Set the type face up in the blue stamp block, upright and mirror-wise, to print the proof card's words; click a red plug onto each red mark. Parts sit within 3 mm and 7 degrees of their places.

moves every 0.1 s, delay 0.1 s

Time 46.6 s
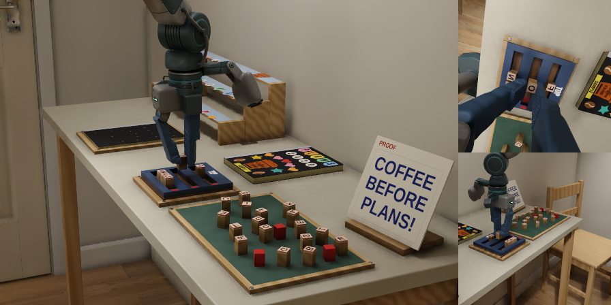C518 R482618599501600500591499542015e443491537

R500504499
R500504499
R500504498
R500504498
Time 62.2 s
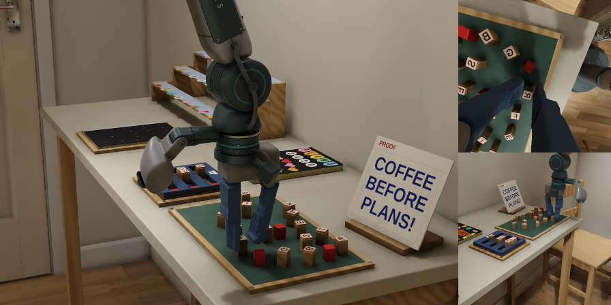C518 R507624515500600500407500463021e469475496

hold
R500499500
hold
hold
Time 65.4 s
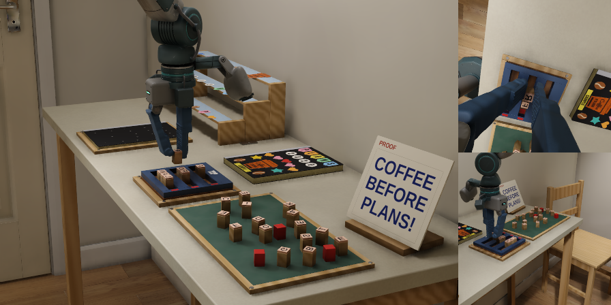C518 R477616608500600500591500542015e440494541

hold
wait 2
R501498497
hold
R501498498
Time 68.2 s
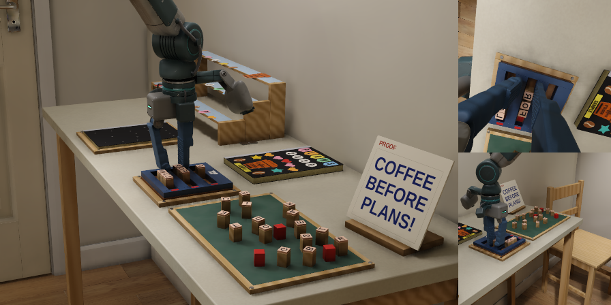C518 R478623607500600500591500542021e441499542

R500498499
R501497499
R501491499
R500484499
R502481495500499500500
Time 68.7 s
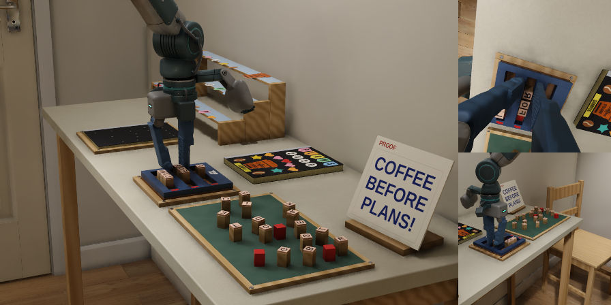C518 R478621607500600500591500542021e441497542

R505484490500496500500
R512488479500491500500
R519489469500487500500
R524491459500483500500
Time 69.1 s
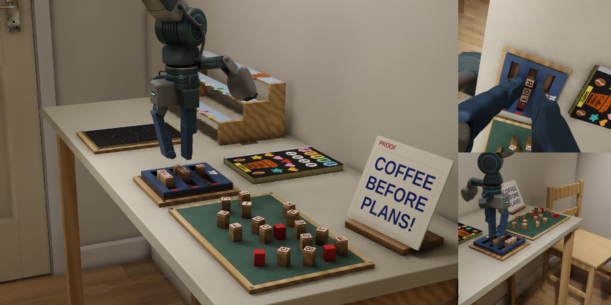C518 R482615601501600500586499551021e443490537

R527494454500480500500
R529496451500478500500
R530497451500478500500
R530499451500479500500
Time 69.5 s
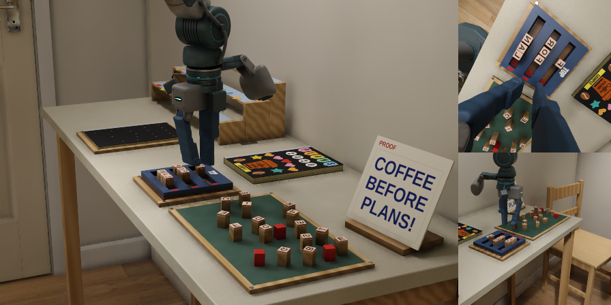C518 R494613582501600501567499575021e451483526

R530499451499479500500
R529499451499478500500
R529498451500478500500
R529498451500478500500
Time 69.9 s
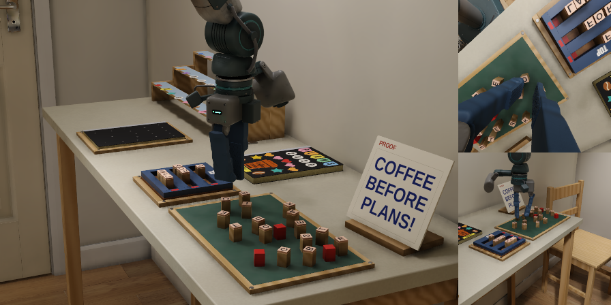C518 R508613561500600501539499592021e460480515

R529499451499478499500
R529502451499478499500
R529503452500478500500
R527506455500480500500
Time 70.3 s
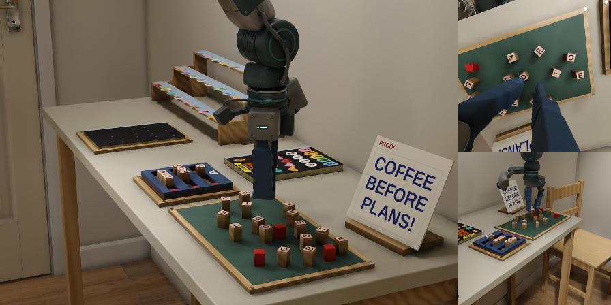C518 R522614539500600501506499600021e468480503

R523508460499483500500
R516508471499487499500
R510507482499491499500
R504505491
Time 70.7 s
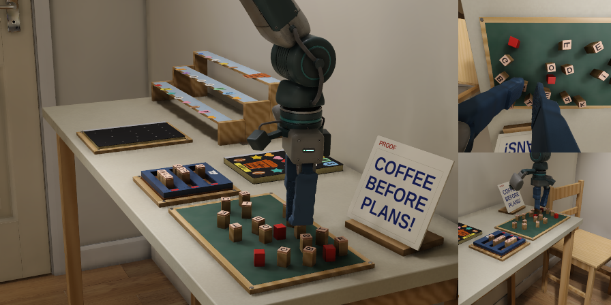C518 R531617525500600501484499599021e473482496

R501502497500499500500
hold
hold
hold
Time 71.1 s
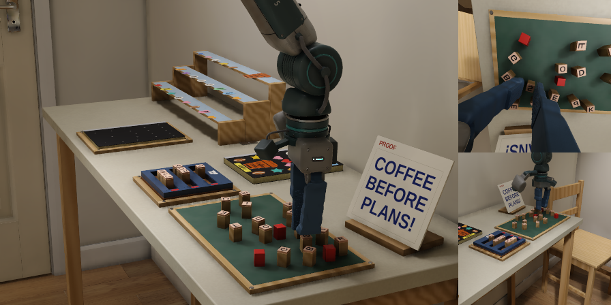C518 R532619523500600501480499598021e475484495

hold
R498499501
R497499502
hold
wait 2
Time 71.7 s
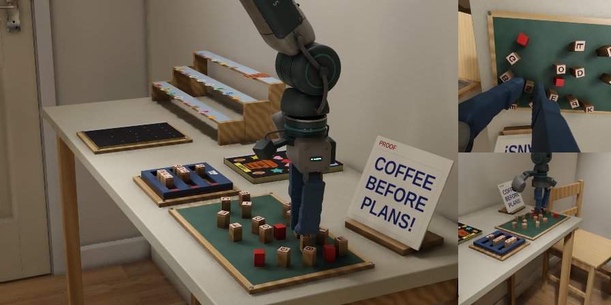C518 R532619523500600501480499598021e474484496

R499502500
R499506500
R499509500
R498510500
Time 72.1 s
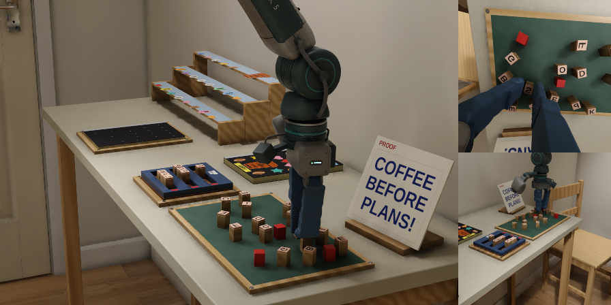C518 R532621523500600501480499598021e475485496

R498507499
R499504498
hold
R499500499
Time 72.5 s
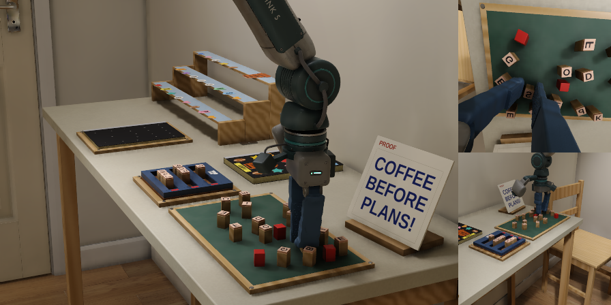C518 R532625523500600501480499598021e476487496

R499499500500500499491
hold
hold
hold
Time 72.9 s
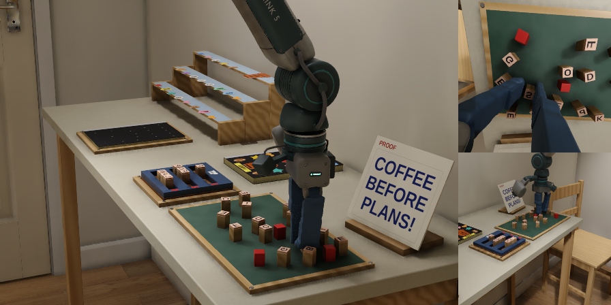C518 R532625523501600501480500598015e476487496

hold
hold
R499495500500500500496
R499483500
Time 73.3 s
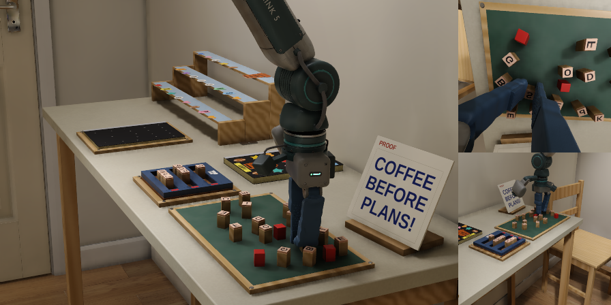C518 R532625523501600501480500598015e476487496

R497473499
R487474499
R475483500
R461492501
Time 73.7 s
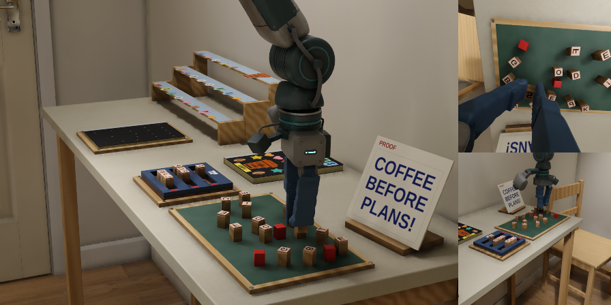C518 R527615522501600501480499598015e471478495

R452498500
R456502500
R468505499
R484510500
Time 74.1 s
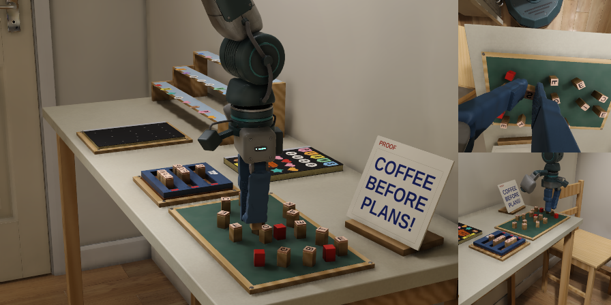C518 R510616522501600501480500598015e465472497

R494515500
R499516500
R500513499
R499509499
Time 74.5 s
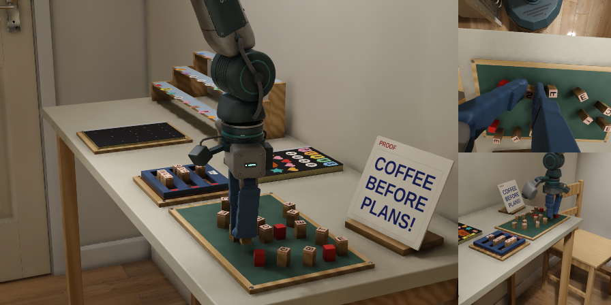C518 R508622522500600501480500598015e467475499

R499505500
hold
hold
hold
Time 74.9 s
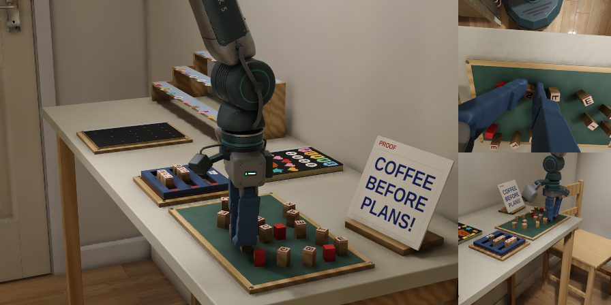C518 R508625522501600501480499598015e468477499

R499499500500500500510
R499499500500500500506
hold
hold
hold
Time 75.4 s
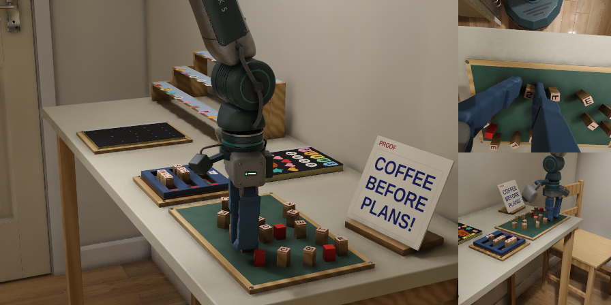C518 R508625522500600501480499598021e468477499

hold
R498498500
R498497500
R499491501
R499482501
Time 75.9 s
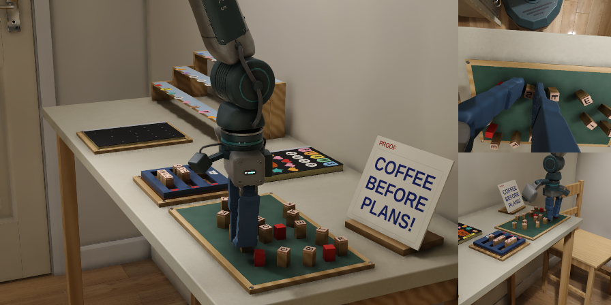C518 R508623523500600501480499598021e467476499

R499480500500503500500
R499486500500508500500
R501494500500518500500
R502497501500529500500
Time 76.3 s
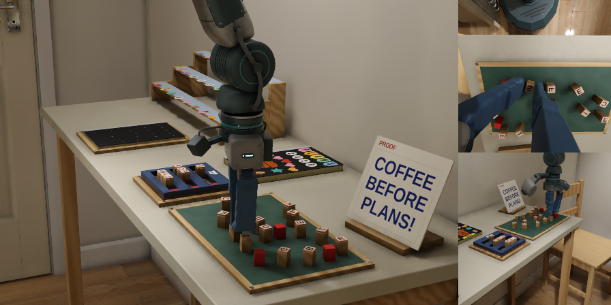C518 R508618523500600501489499599021e465472498

R502498501500539500500
R502499500500546500500
R503499500500550500500
R503499501500552500500
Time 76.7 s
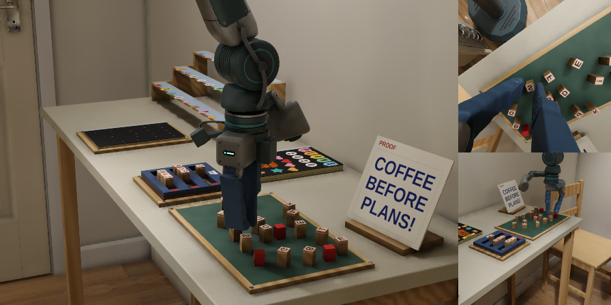C518 R510618523500600501557499582021e466473498

R503498501500549500500
R502498501500543500500
R502500501500533500500
R501502500499522500500
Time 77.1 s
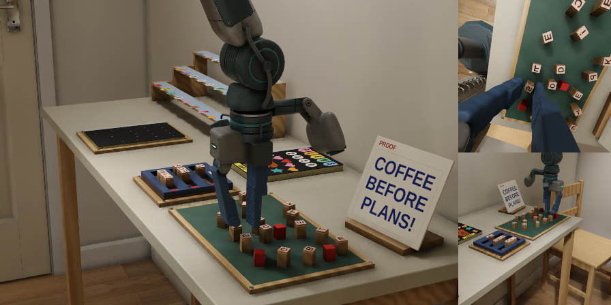C518 R511617523500600501594500535021e466473498

R500503500499512500500
R499502500
R498501500
R498499500500500499500
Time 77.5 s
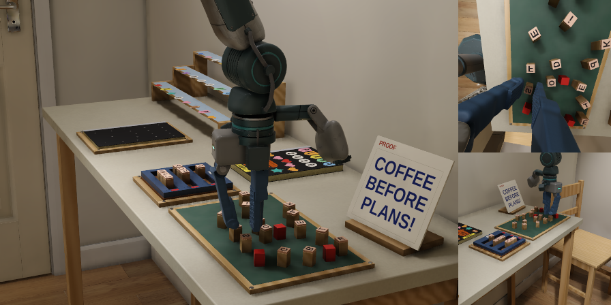C518 R512619523500600500598500520021e467475498

hold
hold
hold
R499503500
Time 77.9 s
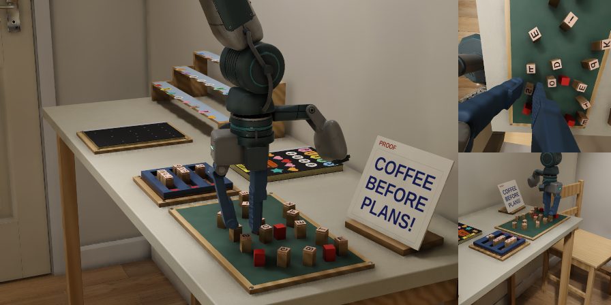C518 R512619524501600500598499520021e467475499

R499507500
R499509500
R499509500
R498507500
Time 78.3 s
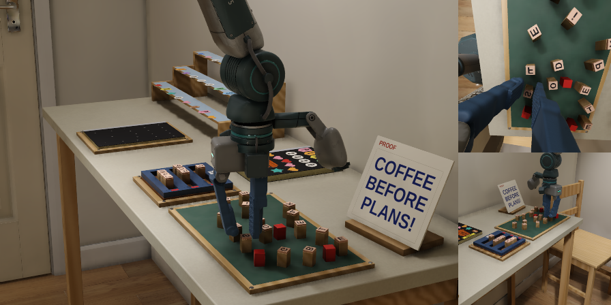C518 R512622524500600500598500520021e468477499

R497504500500500500491
R497501500
hold
hold
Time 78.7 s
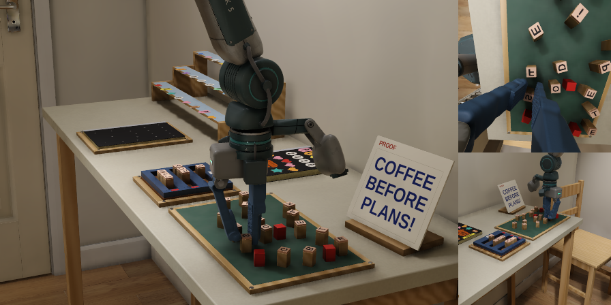C518 R511624524500600500598500520015e469478500

hold
R499499500501500500497
R499496500501500500497
R499484499500500500497
R498473500
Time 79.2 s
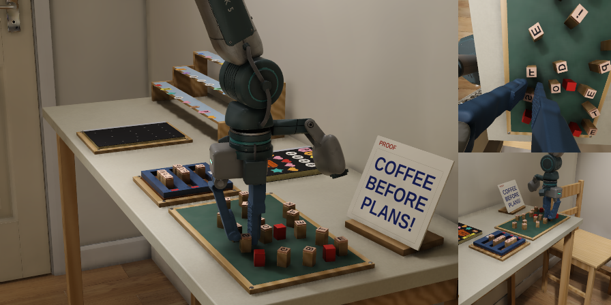C518 R511623524500600501598500520015e468476499

R496475505
R492483513500499500500
R487488525500497500500
R480490535500497500500
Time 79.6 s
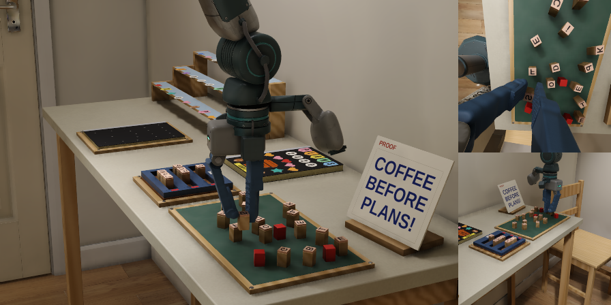C518 R510615526500600501598499520015e464472499

R475493544500496500500
R473496550500496500500
R472498552500496500500
R472499552500495500500
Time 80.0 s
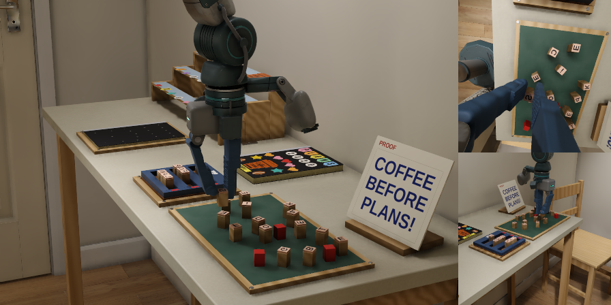C518 R498612547501600500596499526015e454471513

R472499551501495500500
R472499551501496500500
R473498551501496500500
R473499551501496501500
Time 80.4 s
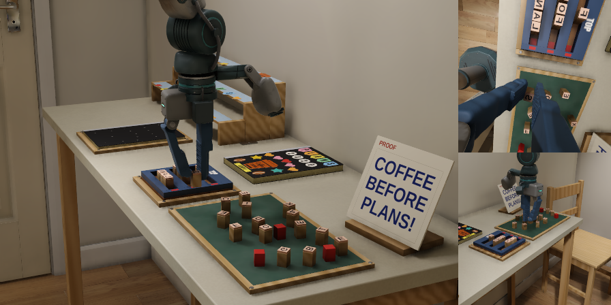C518 R486612570501600500594499533015e446475525

R473499551501496501500
R473499550501495500500
R475501546501496500500
R479505538501497500500
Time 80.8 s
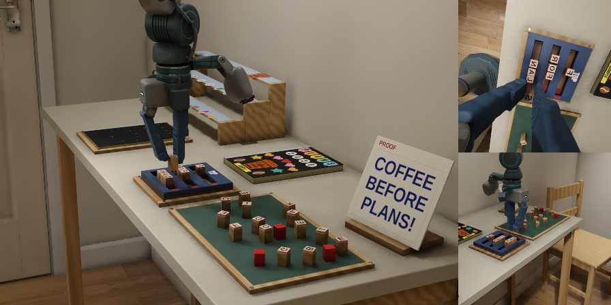C518 R474612593501600500592500539015e438482535

R486507526501498500500
R492506515501498500500
R496504506
R499502501
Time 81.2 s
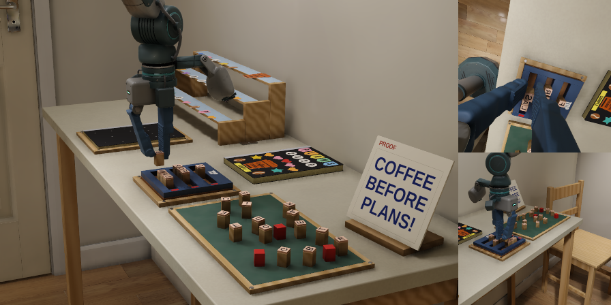C518 R468615603501600500591500542015e436487540

hold
hold
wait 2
R500498498
R501498497
